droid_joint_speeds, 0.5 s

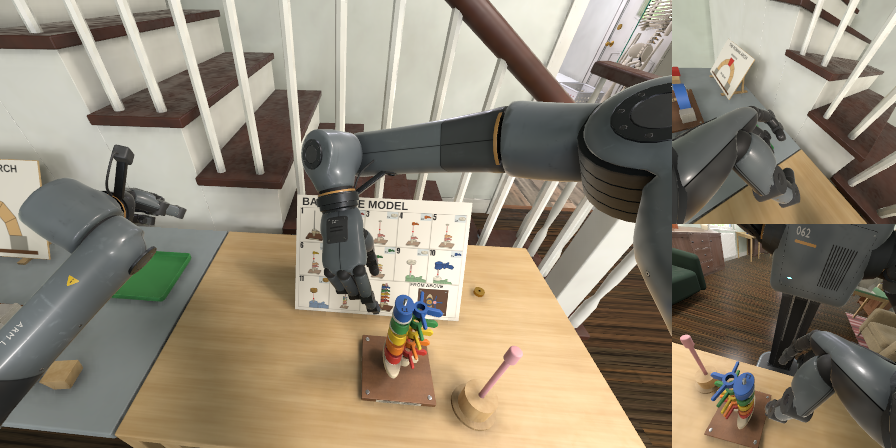R joints 109 33 -111 74 -37 101 66, 440 -36 1043, -1 -38 -92, -98 17 -6, 38, tips 17 9 124, 27 84 125, 6 43 75, -13 40 66. L joints 5 53 1 130 22 -80 115, 583 354 1084, 66 -39 -64, -42 -90 11, 26, tips 17 -17 108, 27 -76 110, 6 -44 75, -13 -41 66. Torso joints 656. Base. Head 3 39. Camera 136 5 1422, 77 4 -63, 5 -100 0

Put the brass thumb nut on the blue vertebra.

[0.00, 0.00, 0.00, 0.00, 0.00, 0.00, 0.00, 0.26, 0.001, -0.035, -0.004, 0.003, 0.033, -0.003, 0.000, 0.000, 0.000, 0.000, 0.000, 0.000, 0.00, 0.00, 0.00, 0.00, 0.00, 0.00, 0.00, 0.72, 0.000, 0.000, 0.000, 0.000, 0.000, 0.000, 0.000, 0.000, 0.000, 0.000, 0.000, 0.000, 0.000, 0.000, 0.000, 0.000, 0.00, 0.00]
